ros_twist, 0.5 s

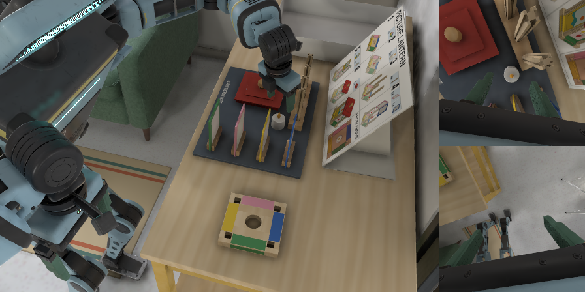R 365 -257 292, 0 0 -100, 0 -100 0, 110. L 512 383 109, 10 17 -98, 87 -49 0, 66. Base. Camera 695 -487 904, -26 61 -75, 92 39 0

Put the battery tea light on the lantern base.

right_twist: {linear: {x: 0.000, y: 0.000, z: 0.000}, angular: {x: 0.00, y: 0.00, z: 0.00}}
right_gripper: {position: 0.110}
left_twist: {linear: {x: 0.001, y: 0.000, z: -0.016}, angular: {x: 0.01, y: -0.01, z: 0.00}}
left_gripper: {position: 0.066}
cmd_vel: {linear: {x: 0.000, y: 0.000}, angular: {z: 0.000}}
